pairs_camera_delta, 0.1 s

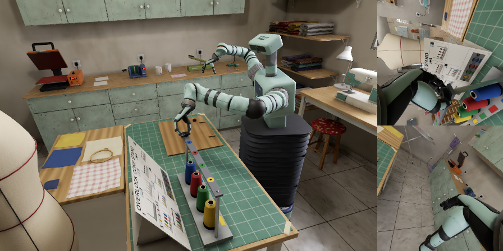R 161 -422 1721, 4 87 48, -89 -18 41, 81, tips 13 -10 103, 18 89 104, 3 90 105. L -14 35 959, 33 93 -14, 88 -25 39, 19, tips 15 -23 104, 21 -56 106, 4 -54 105. Base. Camera 1607, -4 -88 -48

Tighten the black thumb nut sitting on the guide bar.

R: position x=-1 y=+0 z=+0 | L: position x=+0 y=+0 z=+0 rotation rx=+0.4 ry=+8.8 rz=+4.8 grip=-15 thumb thumb_x=-1 thumb_y=-20 thumb_z=-7 index index_x=-3 index_y=+14 index_z=-5 middle middle_x=+0 middle_y=+9 middle_z=-4 | base forward=+0 left=+0 turn_left=+0.0
